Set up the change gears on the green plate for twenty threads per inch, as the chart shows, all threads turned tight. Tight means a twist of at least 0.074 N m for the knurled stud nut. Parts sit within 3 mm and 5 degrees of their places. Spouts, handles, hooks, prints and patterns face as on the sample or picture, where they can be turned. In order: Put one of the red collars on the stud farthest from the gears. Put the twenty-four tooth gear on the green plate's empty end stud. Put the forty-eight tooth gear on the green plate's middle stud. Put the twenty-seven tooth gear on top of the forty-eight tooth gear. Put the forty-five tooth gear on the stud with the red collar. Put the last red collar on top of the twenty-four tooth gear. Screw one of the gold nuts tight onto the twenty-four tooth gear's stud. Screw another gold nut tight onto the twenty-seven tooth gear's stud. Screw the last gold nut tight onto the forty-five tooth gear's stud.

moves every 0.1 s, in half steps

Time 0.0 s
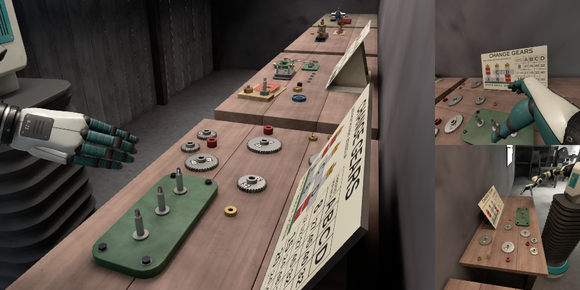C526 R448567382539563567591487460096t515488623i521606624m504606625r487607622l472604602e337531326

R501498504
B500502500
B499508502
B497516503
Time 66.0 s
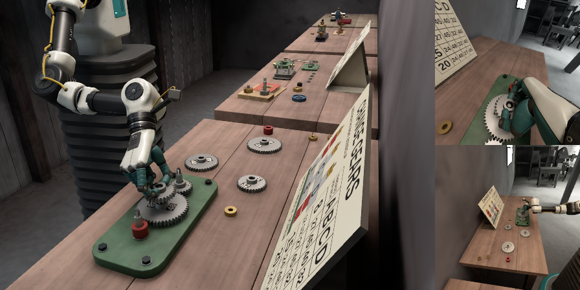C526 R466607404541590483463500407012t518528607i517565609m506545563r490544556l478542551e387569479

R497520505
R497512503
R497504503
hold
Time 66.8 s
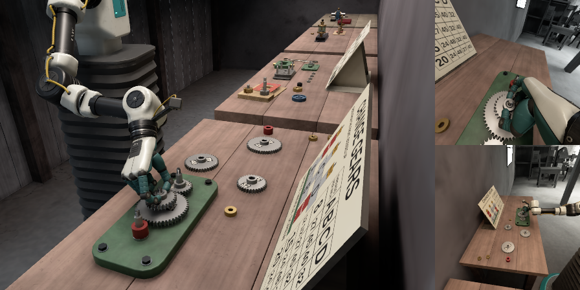C526 R466612404540590483463500407012t518528607i520565609m506545563r490544556l478542551e387570480

R498494502t500496501i497503500
R498494502t500495501i498506500
R498492502t499491499i498510499m500499505r500498504l500499503
R498484502t499494499i499508499m500498507r500499503
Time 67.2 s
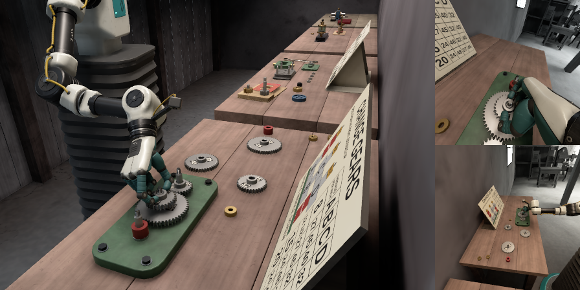C526 R466611404540590483463500407020t517522608i517571608m506544563r490543556l478541551e387570480

R501472506i500504499m500498508r500498506l501498506
R513454520500494500500t499500499m500500506r500499503l501499503
R529446541500488500500i500499500m500501505r500497504
R548462567500478500500r500498504l500500502
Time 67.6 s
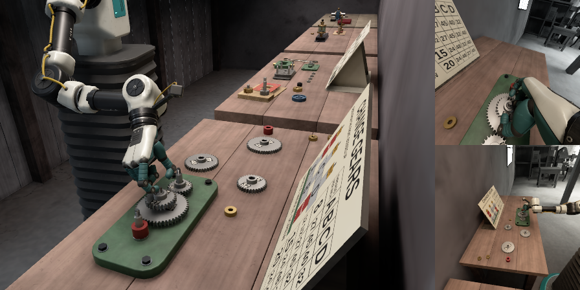C526 R468604407541590485466500406025t516519606i517575608m506543572r490541562l478540556e386568478

R562486587500472500500
R573506599500468500500
R575510598500468500500r500501501l500500502
R573514599500466500500r500501501
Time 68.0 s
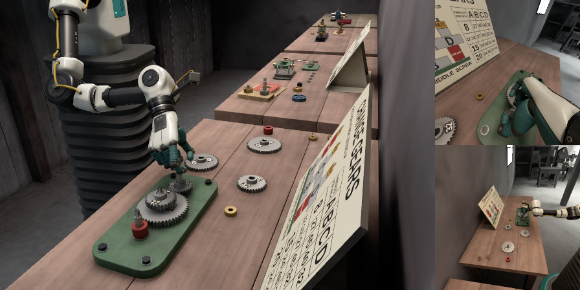C526 R481604425543590493485500401025t516519606i516575608m506544574r490539565l478540558e391576487

R573514599500466500500
R571516599500468500500l501500501
R571514597502468500500
R573514599502468500500
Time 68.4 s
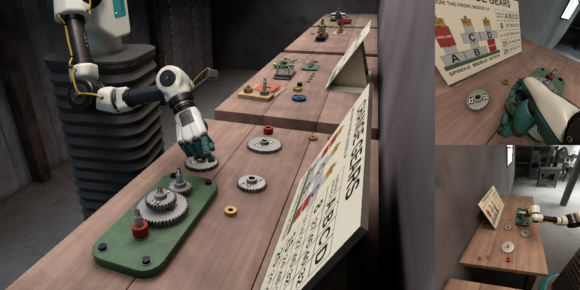C526 R495608444543590503507500400025t516519606i516575608m506544574r490540566l479539559e400583500

R573514599500466500500
R573516601500466498500
R571516599500466500500
R571514597500468500500
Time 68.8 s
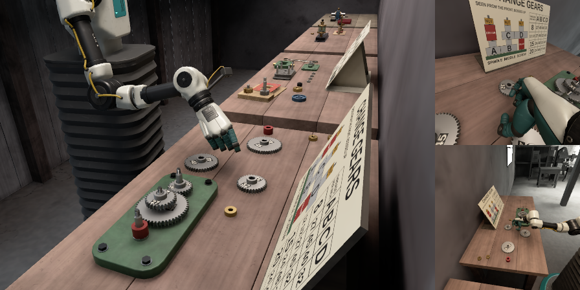C526 R509611464541590513529500404025t516519606i516575608m506544574r490540566l479539560e409585514

R573514599500468500500
R573514599502468498500
R573514599502468498500
R565516590500470500500
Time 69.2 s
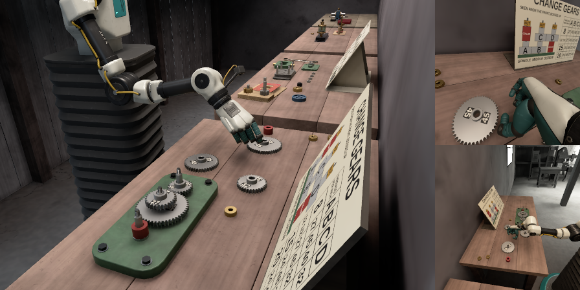C526 R523615483538590522549500413025t516519606i516575608m506544574r490540566l479539560e419584525

R556518580500474500500
R539520557500482500500
R522520536500488500500
R508510517
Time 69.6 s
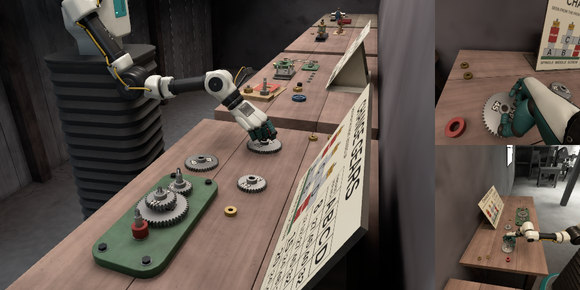C526 R532619495534590526561501420025t516519606i516575608m506544574r490540566l479539560e425582531

R501502506
hold
hold
R498496502
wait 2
R500508502500500498500
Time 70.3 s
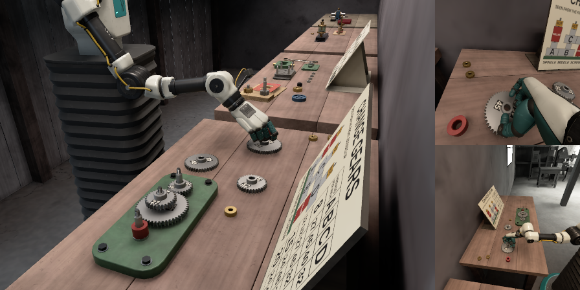C526 R532620496534590527561500421025t516519606i516575608m506544574r490540566l479539560e426582532

R500520502
R498528500500500498500
R498522500
R498514500
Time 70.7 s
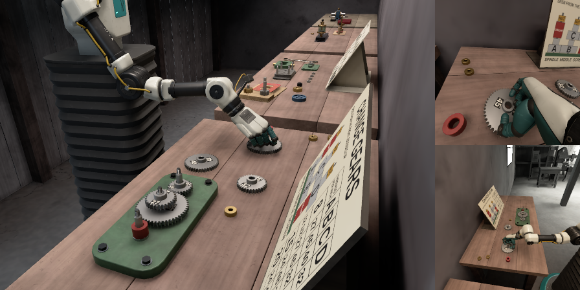C526 R532625495535590527561500421025t516519606i516575608m506544574r490540566l479539560e425582531

hold
R498498502t501500500
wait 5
R498500502
hold
hold
Rt500504500i501495500
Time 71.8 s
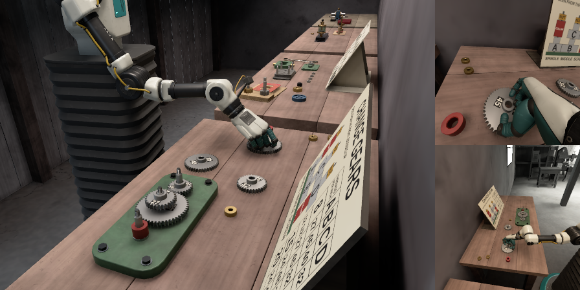C526 R532625495535590527561500421025t517519606i517574607m506544574r490540566l479539560e425582531

hold
hold
R498498502i500495500
hold
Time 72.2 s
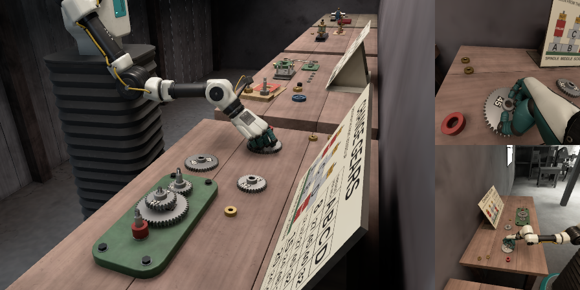C526 R532625496535590527561500421019t518522606i517570607m506544574r490540566l479539560e425582531

Rt499503500i500495500
Rt500504500i500501500
Ri500501500
Rt500504500
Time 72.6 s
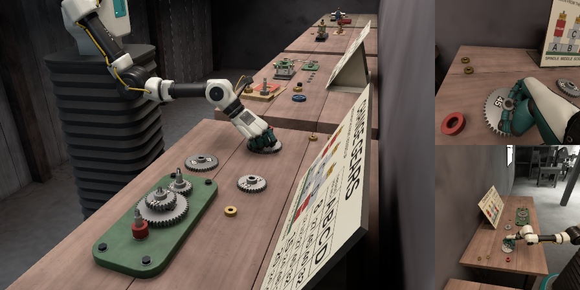C526 R532625496535590527561500421014t518526606i517568608m506544574r490540566l479539560e425582531

Ri501495499
Rt500511496i502487494m500500497r500500498l500500498
Rt501519492i504480490r500500497
Rt502521490i504479488m500500497l501500497
Rt502522490i503478488m500500497r500500497
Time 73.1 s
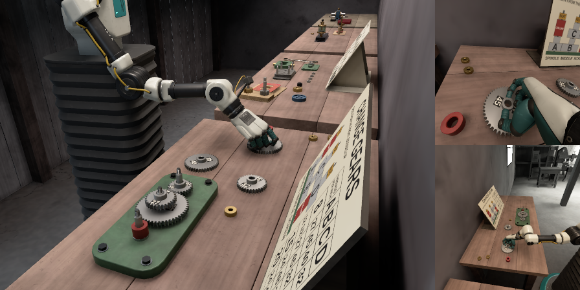C526 R532625495535590527561500421012t518527606i521566608m507544571r490540563l479540557e425582531

Ri500478487m500500497r500500497l501500498
R498490502t503522489m500500497l500500498
R498478502m500500497r500500497l500500498
R498458502
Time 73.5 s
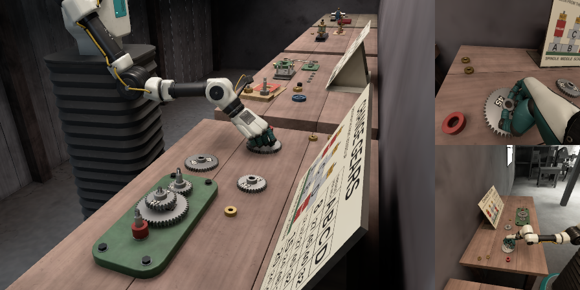C526 R532625496534590527561500421012t518527608i517565608m507544568r490540561l479540555e425582532

R500434500t503523487m500500497r500501497l500501498
R495410495500502498500
R487396487500506498500t502523487m500500497r500501498l500501498
R475400469500512498500
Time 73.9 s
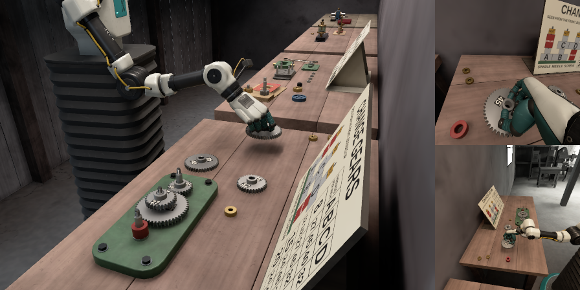C526 R531609494536590526559500419012t519527608i517565609m507544564r491541558l479541552e425582531

R465414450500520500500m500501498r499501498l500501498
R452440433500526500500
R446462424500530500500
R439480419500532500500r500502499
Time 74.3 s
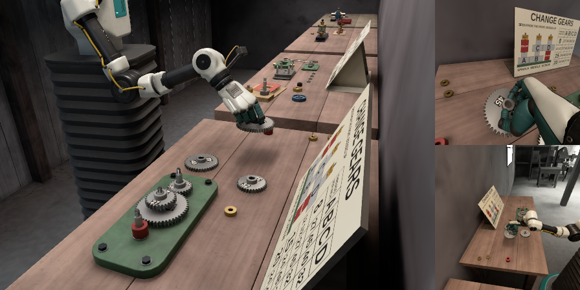C526 R522600480540590520544500410012t518528608i517565609m507545563r490542556l478542551e422583525

R440484421500532500500
R440486421498532500500
R442488421498532500500
R441488419498532500500
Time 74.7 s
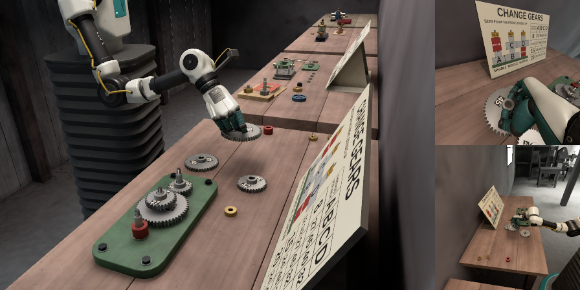C526 R511600464543590510524500403012t518528608i517565609m507545563r490543555l478542551e415584515

R442490421500532500500
R440488421500532500500
R440488421500532500500
R442486421500532500500
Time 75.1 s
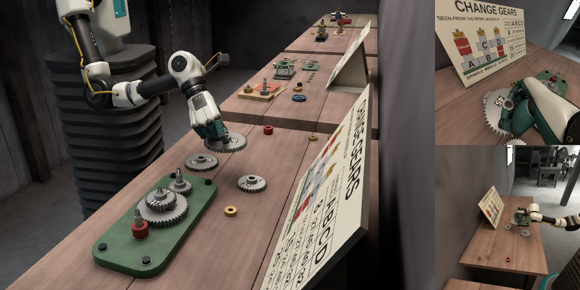C526 R500599447545589501503500400012t518528608i517565609m507545563r490543555l478542551e408582505

R440488421498532500500
R440490423498532502500
R440488423500532502500
R442486421500532500500
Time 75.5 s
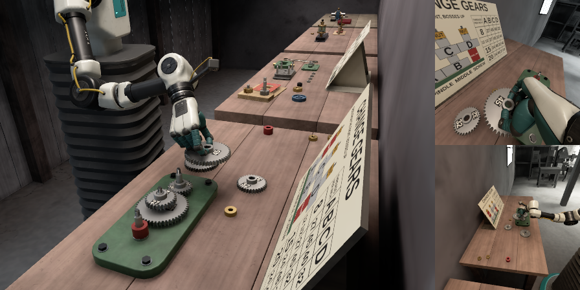C526 R489599431543590492481501402012t518528608i517565609m507545563r490543555l478542551e403579494

R442488421500532500500
R442488423498532500500
R440488423498532500500
R440486421498534500500
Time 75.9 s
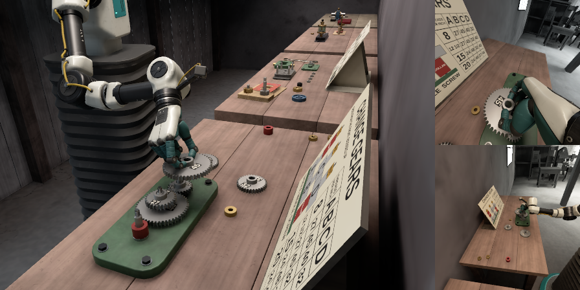C526 R480598417541590484463500407012t518528608i517565609m507545563r490543555l478542551e399573486

R440488421500534500500
R442486423500532500500
R440488421500532500500
R442486423500532500500
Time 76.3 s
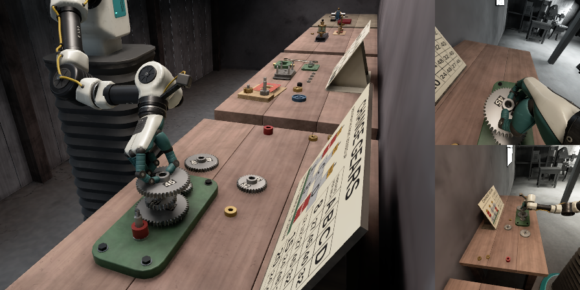C526 R467598398536590474441501419012t518528608i517565609m507545563r490543555l478542551e398568479

R446490430500530502500
R452492439498526502500
R461496451498522500500
R472500467500514500500
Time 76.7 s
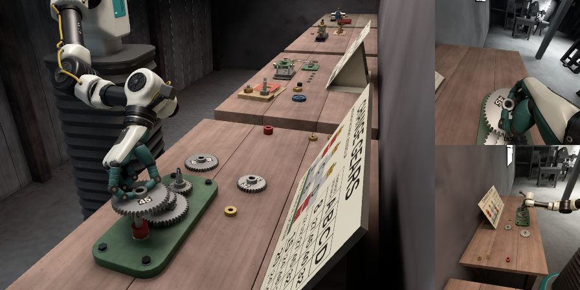C526 R459599386531590469429501430012t518528608i517565609m507545563r490543555l478542551e402563476

R482504483500508500500
R491500496
R495494503498502500500
hold
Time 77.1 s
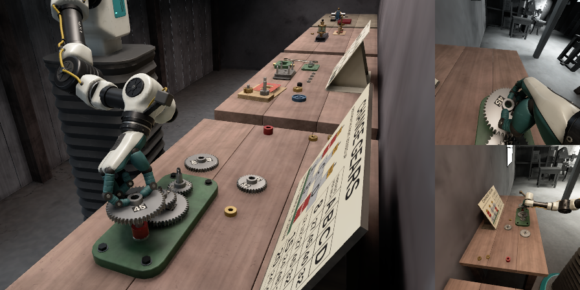C526 R457600384530590468427500432012t518528608i517565609m507545563r490543555l478542551e404562475

R497490505
hold
hold
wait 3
R497486505t501523486
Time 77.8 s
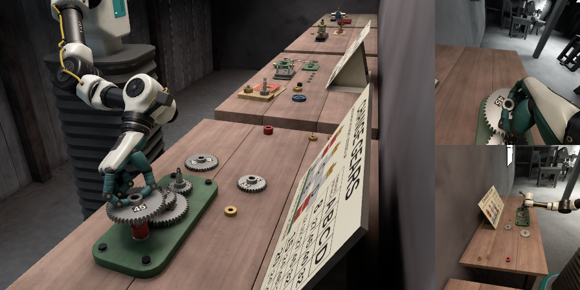C526 R457601384530590468427500432012t518528608i517565609m507545563r490543555l478542551e404562475

hold
R497486505
hold
hold
R497496505
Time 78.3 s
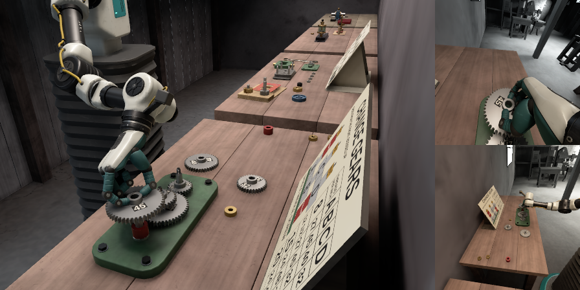C526 R457600384530590468427500432012t517528608i517566609m507545563r490543555l478542551e404562475

R495504505
R495512507
R495514507
R497514505
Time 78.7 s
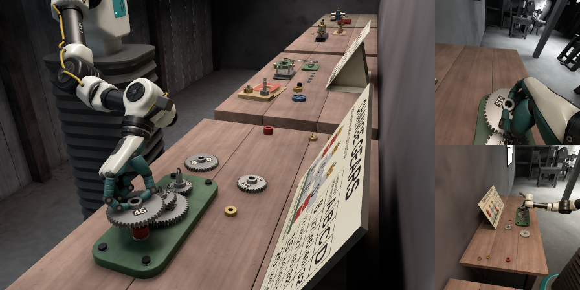C526 R457604384530590468427500432012t517528608i517566609m507545563r490543555l478542551e404563476

R499514504
R499512504
R499510506500502500500
R497506505500508500500
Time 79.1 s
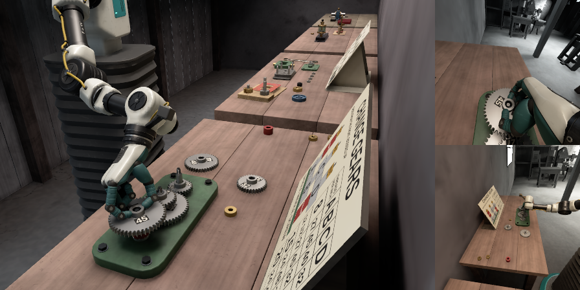C526 R457608384530590468427500432012t517528608i517566609m507545563r490543555l478542551e406564478

R497500505500516500500
R497496505500522500500
R497496507500522500500
R497500507500514500500
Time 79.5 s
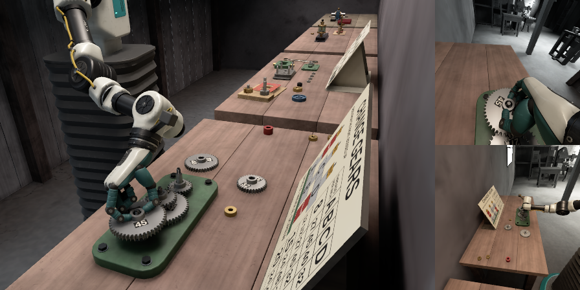C526 R457610384526590464419500442012t517528607i517566609m507545563r490543555l478542551e413562479

R497504505500506500500
R497504505
R497498505
R497496505
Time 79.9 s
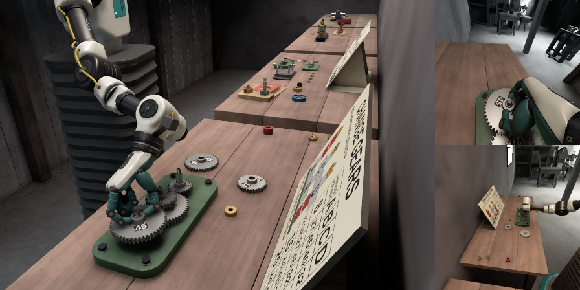C526 R457612384525590464417500444012t517528608i517566609m507545563r490543555l478542551e415562480

hold
hold
R497500505t502518491i504482490
R497498503t500506497i501493497
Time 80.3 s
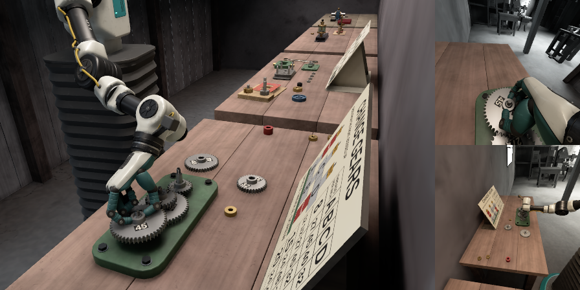C526 R457612384525590463417500444012t517528607i518566609m507545563r490543555l478542551e416561480

Rt500499500i499501500
Rt499496501i497503500
Rt499494502i498506500
R497492505t498491499i498510499m500499505r500498504l500499504
